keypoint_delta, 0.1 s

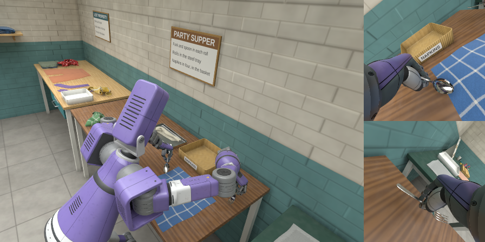R 366 876 892, -3 100 -5, 80 -1 -60, 3, tips 16 38 124, 24 56 125, 6 55 126, -10 42 56. L -30 866 1117, 4 100 -6, -83 0 -56, 0, tips 15 -42 123, 24 -50 125, 7 -51 124, -10 -44 55. Base. Camera 937, 3 46 89, 100 -7 0

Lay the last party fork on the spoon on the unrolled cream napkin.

R479495501503500493499500503t502515495i498494498m500492496r500499500 L500500500t501496499i499504498m500502499r500500500 B500500500
